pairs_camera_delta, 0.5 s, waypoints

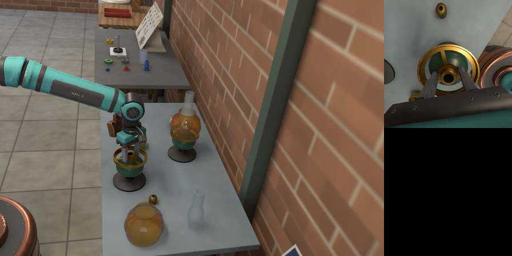R -242 111 1414, -12 84 53, -65 34 -68, 49. Camera 1001, 12 -84 -53

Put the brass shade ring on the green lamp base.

position x=-1 y=+3 z=+2 rotation rx=+0.1 ry=+0.0 rz=+0.0 grip=-10
